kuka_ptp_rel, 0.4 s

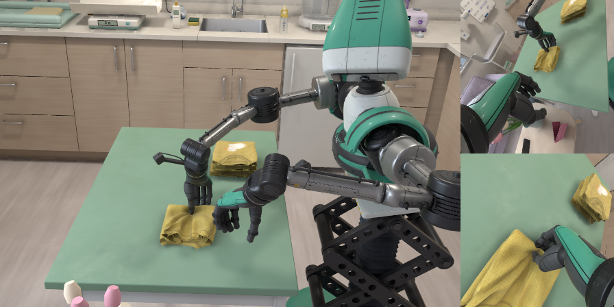R joints 93 -7 -91 52 74 -101 149, 551 74 18, 0 31 -95, 0 -95 -31, 2, tips 16 44 120, 20 61 124, 4 61 123, -13 60 122, -28 62 110. L joints 67 105 -49 110 126 -67 -46, 411 397 187, -1 0 -100, -64 77 0, 39, tips 15 -20 124, 21 -74 125, 4 -74 125, -12 -75 122, -27 -76 109. Torso joints 194. Base. Camera 439 1315 850, 0 -89 -46, -100 -2 3

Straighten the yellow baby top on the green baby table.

R: PTP_REL {A1 -1.38, A2 4.79, A3 2.78, A4 5.75, A5 0.57, A6 3.85, A7 1.07}
R: GRIP(0.0)
R: SET_thumb({thumb_x 0.5, thumb_y 5.6, thumb_z -2.3})
R: SET_index({index_x 0.5, index_y -4.3, index_z -0.6})
R: SET_middle({middle_x 0.2, middle_y -2.7, middle_z -0.1})
R: SET_ring({ring_x 0.0, ring_y -2.5, ring_z 0.1})
R: SET_little({little_x 0.0, little_y -2.5, little_z 0.0})
L: PTP_REL {A1 -0.02, A2 -0.05, A3 0.02, A4 -0.04, A5 -0.03, A6 -0.02, A7 0.02}
L: GRIP(39.2)
